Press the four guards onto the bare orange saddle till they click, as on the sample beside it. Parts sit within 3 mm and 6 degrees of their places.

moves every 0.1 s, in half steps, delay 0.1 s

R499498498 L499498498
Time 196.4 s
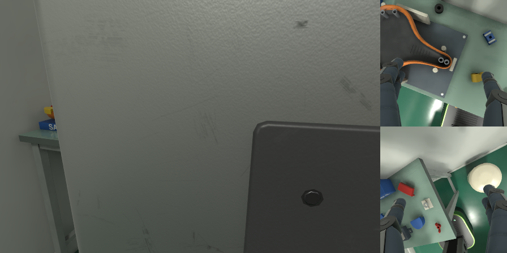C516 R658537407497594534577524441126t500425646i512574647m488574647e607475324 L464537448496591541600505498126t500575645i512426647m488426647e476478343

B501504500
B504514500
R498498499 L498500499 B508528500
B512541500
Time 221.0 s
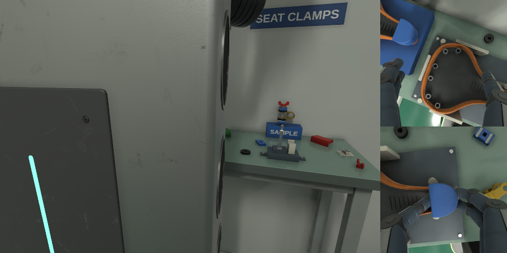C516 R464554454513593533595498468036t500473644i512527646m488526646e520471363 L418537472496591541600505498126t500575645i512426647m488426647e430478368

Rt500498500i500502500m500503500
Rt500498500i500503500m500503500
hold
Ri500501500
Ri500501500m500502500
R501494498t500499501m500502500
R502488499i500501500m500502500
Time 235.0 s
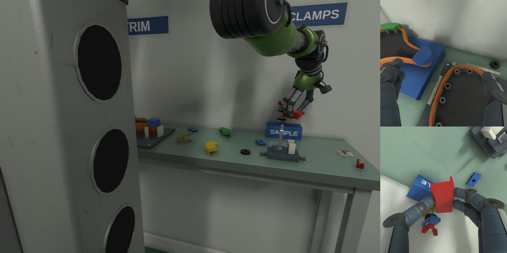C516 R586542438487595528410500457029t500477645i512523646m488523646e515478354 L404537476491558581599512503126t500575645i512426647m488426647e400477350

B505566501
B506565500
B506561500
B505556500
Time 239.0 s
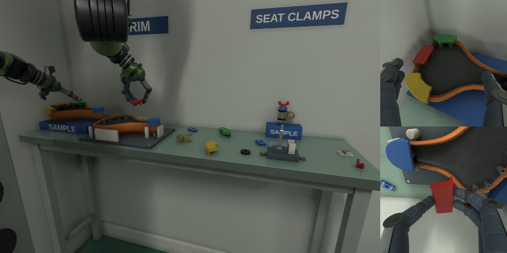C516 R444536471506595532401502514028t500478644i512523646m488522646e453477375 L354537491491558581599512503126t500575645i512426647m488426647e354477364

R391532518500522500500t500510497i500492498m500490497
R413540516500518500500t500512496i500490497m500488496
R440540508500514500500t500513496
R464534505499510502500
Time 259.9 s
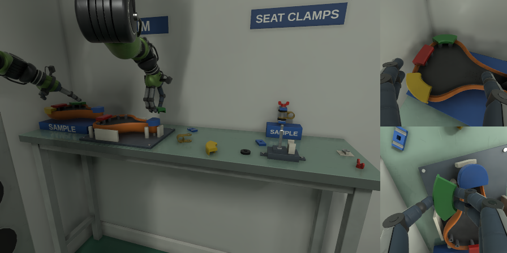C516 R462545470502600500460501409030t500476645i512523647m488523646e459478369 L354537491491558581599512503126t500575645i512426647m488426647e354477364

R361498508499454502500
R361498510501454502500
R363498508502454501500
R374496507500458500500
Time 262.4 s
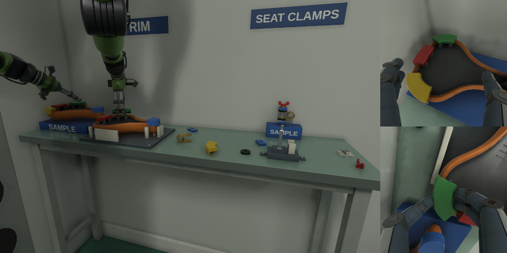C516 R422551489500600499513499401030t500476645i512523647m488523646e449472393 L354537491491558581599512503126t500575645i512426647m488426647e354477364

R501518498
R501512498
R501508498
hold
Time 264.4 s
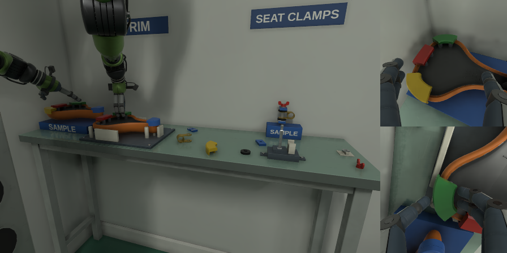C516 R422554489502600500513499401045t500468645i512531647m488530647e448471393 L354537491491558581599512503126t500575645i512426647m488426647e354477364

R499462502513500483500
R502468509514500481500
R507480521511500484500
R509492529
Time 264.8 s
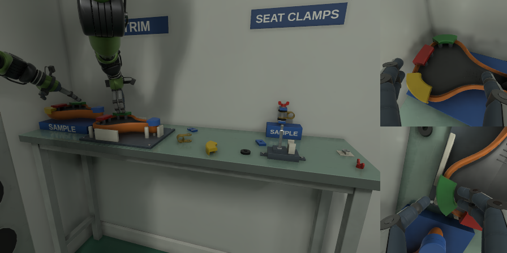C516 R422549490511599506514504401045t500468645i512531647m488530647e448472391 L354537491491558581599512503126t500575645i512426647m488426647e354477364

R510508525
R511526511
R511540497
R514554485
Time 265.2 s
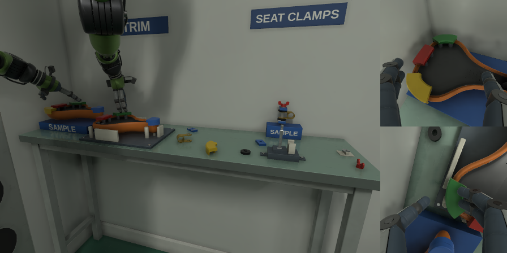C516 R423549494513599507514506401046t500468645i512531647m488532645e447470394 L354537491491558581599512503126t500575645i512426647m488426647e354477364

R515558483
R514556485m500499504
R510540492m500501506
R505512504i500505503m500503507
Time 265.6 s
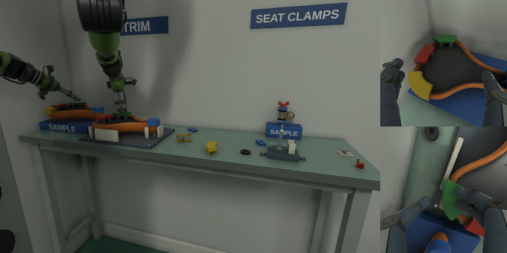C516 R423551493512599507514505401042t500468645i512527644m488527642e446470396 L354536490491558581599512503126t500575645i512426647m488426647e354477364

R500494508i500506503m500505508
R498486506i500507502m500506507
R497488489501502502500i500502500m500504505
R494494467495502511500i500499500m500502503
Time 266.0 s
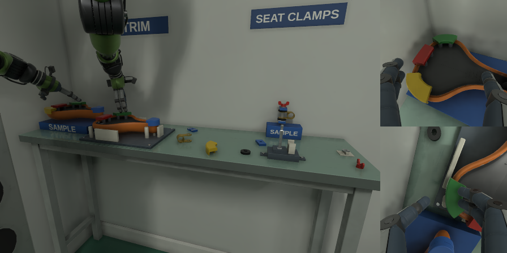C516 R423549494512599506514504401047t500468645i512532647m488532648e446470395 L354537492491558581599512503126t500575645i512426647m488426647e354477364

R495506459491500518500
R496524468491500518500m500499498
R500534484492500514500t500508501i500494500m500487497
R500532494494500509500t500510501m500488497
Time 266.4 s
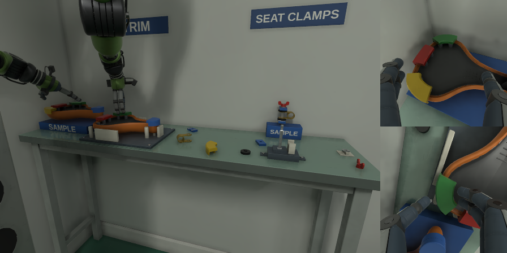C516 R422551489504600501513500401046t500469645i512531647m488532649e448472392 L354537491491558581599512503126t500575645i512426647m488426647e354477364

R500522500496500505500t500505500i500494499
Rt500500499i500494500
Rt500508498i500495499m500492498
Rt500523491i500485495m500481493
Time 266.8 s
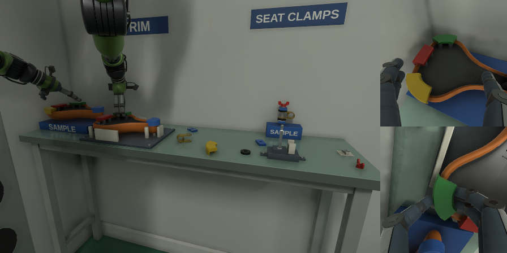C516 R422554489501600499513498401033t500474645i512525647m488524647e448471394 L354537491491558581599512503126t500575645i512426647m488426647e354477364

Rt500536482i500474490m500471488
Rt500539478i500471487m500467485
Rt500537480
R501498498t500534483i500474489m500470487
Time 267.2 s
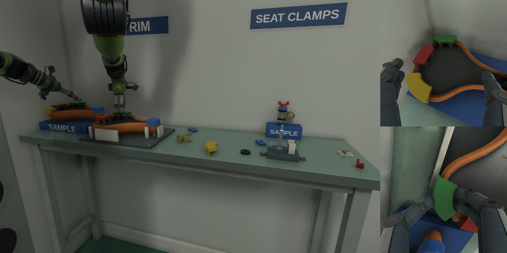C516 R422554489501600499513498401028t500478644i512523646m488523647e448471394 L354537491491558581599512503126t500575645i512426647m488426647e354477364

R501494498t500528487i500478492m500474490
R501490498t500526489i500480493m500476491
R501490498
hold
hold
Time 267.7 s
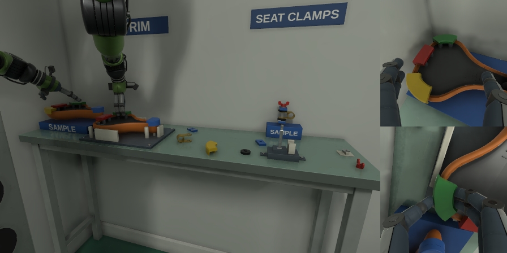C516 R422554489501600499513498401029t500477644i512523646m488523647e448471394 L354537491491558581599512503126t500575645i512426647m488426647e354477364

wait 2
R501500496
R502502494
R502506494
R501506496
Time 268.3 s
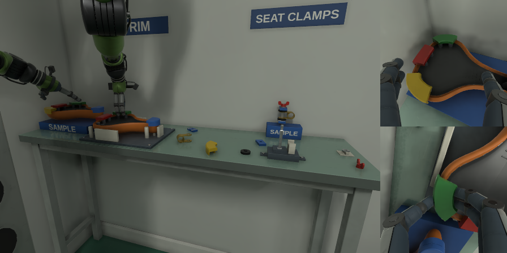C516 R422554489501600499513499401029t500477644i512523646m488523647e449471393 L354537491491558581599512503126t500575645i512426647m488426647e354477364

Rt500528488i500478492m500474490
R499502498t500523491i500482494m500479493
R499500498t500508497i500494498m500493498
Rt500499500i500501500m500501500
Rt500498500i500502500m500502500
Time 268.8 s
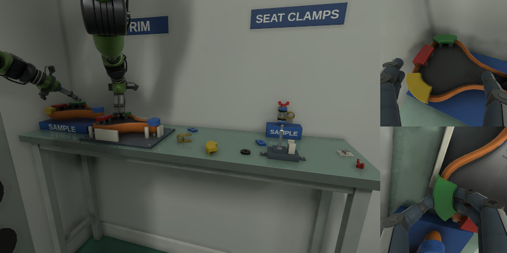C516 R422555489501600499513498401031t500476645i512524646m488523647e448471394 L354537491491558581599512503126t500575645i512426647m488426647e354477364

Rt500497500i500503500m500503500
Rt500497500i500504500m500503500
Ri500503500m500503500
Rt500499500i500501500m500503500
R502496499t500496500i500503500m500505499
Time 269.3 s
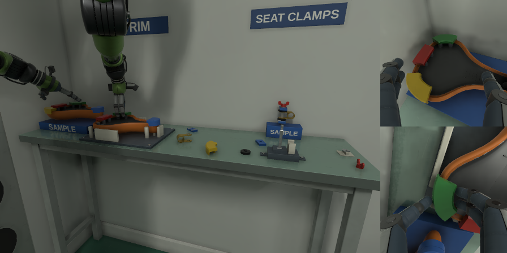C516 R422555489501600499513499401039t500472645i512528646m488528647e448471394 L354537491491558581599512503126t500575645i512426647m488426647e354477364

R502490499t500495500i500504500
R503482497t500496501m500503500
R511470491502506499500
R522460481505512497500
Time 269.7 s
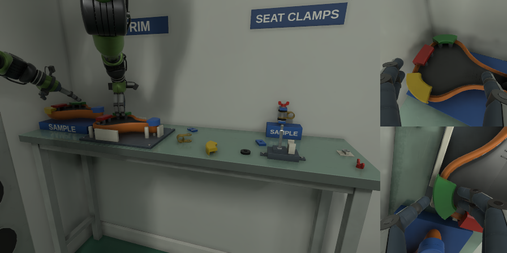C516 R422552489501600499513499401048t500467645i512532646m488532647e449472393 L354537491491558581599512503126t500575645i512426647m488426647e354477364

R539456465508522494500
R554458453508530492500
R571470438511538491500
R583482431513544489500
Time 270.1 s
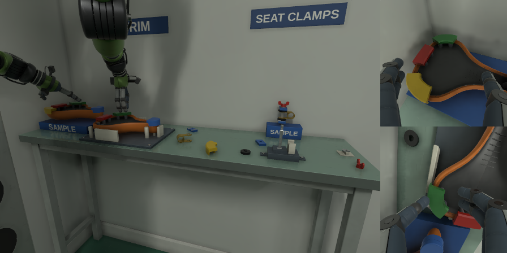C516 R428546484504600503501503400048t500467646i512532646m488532647e451474385 L354537491491558581599512503126t500575645i512426647m488426647e354477364

R588492427516546488500
R591496425518548488500
R591500423517546490500
R591500423519546491500
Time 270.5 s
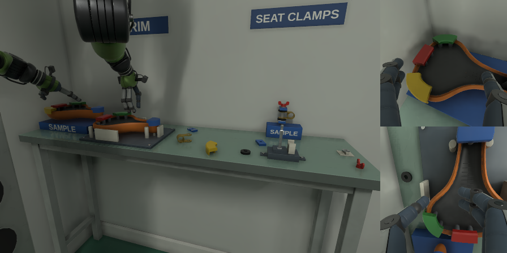C516 R443545472511599510475512404048t500467646i512532646m488532647e456478370 L354537491491558581599512503126t500575645i512426647m488426647e354477364

R591500423519546491500
R591500423521546491500
R591500423521546493500
R591500423522544494500
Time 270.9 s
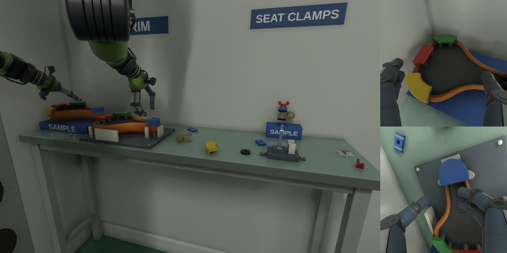C516 R460545459520596517449525418048t500467646i512532646m488532647e461478352 L354537491491558581599512503126t500575645i512426647m488426647e354477364

R591500423522544494500
R591500423524544494500
R591500423524544496500
R591500423526544497500
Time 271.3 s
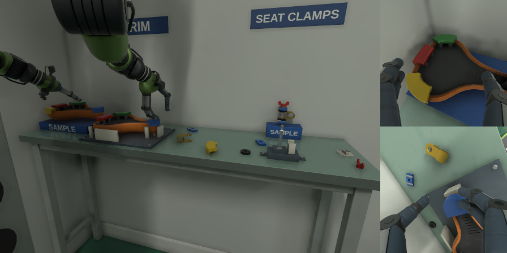C516 R474545448526594523433535434048t500467646i512532646m488532647e463477343 L354537491491558581599512503126t500575645i512426647m488426647e354477364

R589500423525544499500
R589500423528544497500
R589500425527542499500
R591502425529542500500
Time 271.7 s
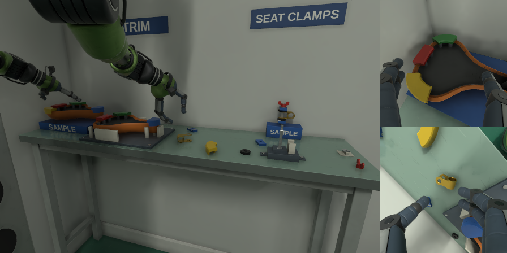C516 R489545436533590530420543459048t500467646i512532646m488532647e462475332 L354537491491558581599512503126t500575645i512426647m488426647e354477364

R588510427529540500500
R586520428531540500500
R577532432529538502500
R568540442527534501500
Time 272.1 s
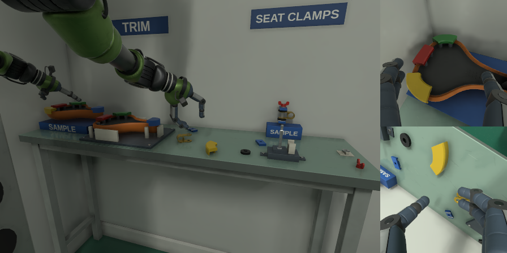C516 R506548423541584537413547489048t500467646i512532646m488532647e453472325 L354537491491558581599512503126t500575645i512426647m488426647e354477364

R551540456520526501500
R536534468515518500500
R520520481508510500500
R509510490
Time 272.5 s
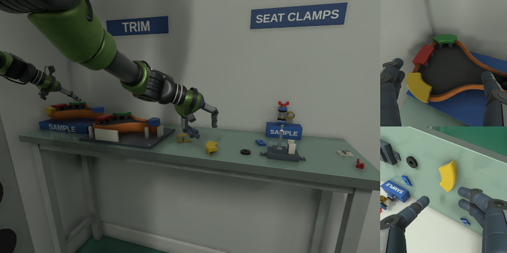C516 R513553418545580539412547504048t500467646i512532646m488532647e449472326 L354537491491558581599512503126t500575645i512426647m488426647e354477364

R503502497502502501500
hold
hold
R502502501499502504500
R504506501497502510500
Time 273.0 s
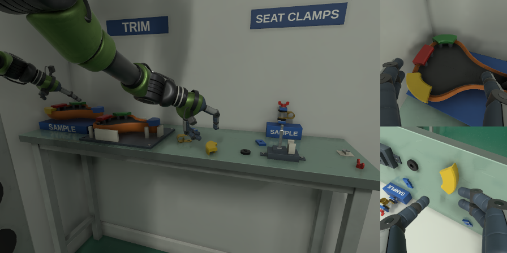C516 R513554417545580540412547506048t500467646i512532646m488532647e448472327 L354537491491558581599512503126t500575645i512426647m488426647e354477364

R507512504497502518500
R509516505495502528500
R512522508494502536500
R514524508493502542500
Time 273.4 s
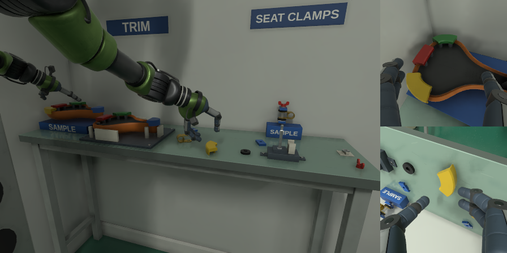C516 R514556417538584538408539506048t500467646i512532646m488532647e447473329 L354537491491558581599512503126t500575645i512426647m488426647e354477364

R516528509494502544500
R518528511494502544500
R516530511493500540500
R512530509495500534500
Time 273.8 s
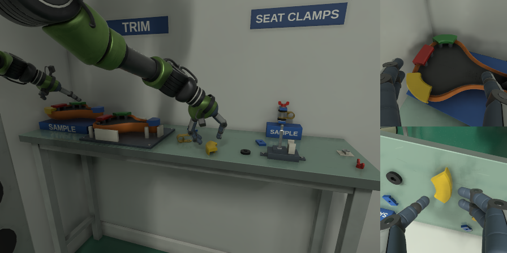C516 R516561419518592534402516506048t500467646i512532646m488532647e445475337 L354537491491558581599512503126t500575645i512426647m488426647e354477364

R507530506496500524500
R504530501498500514500
R501524498
R501518498499500502500
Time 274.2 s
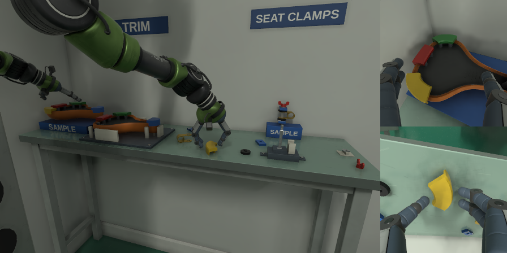C516 R517566420503595531400501506048t500467646i512532646m488532647e447477344 L354537491491558581599512503126t500575645i512426647m488426647e354477364

hold
hold
hold
Rt500505500i500496500m500495500
Rt500512500i500488500m500488500
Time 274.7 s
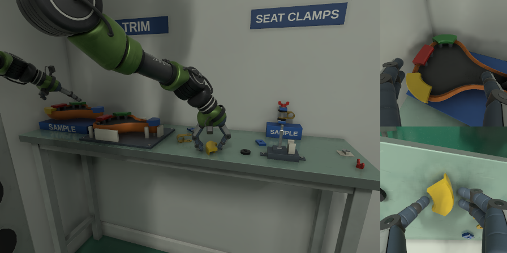C516 R517568420502595531400500506048t500467646i512532646m488532647e448477345 L354537491491558581599512503126t500575645i512426647m488426647e354477364

Rt500512500m500488500
Rt500512500i500488500m500487500
Rt500501499i500496500m500499499
Rt500506497i500496499m500495498
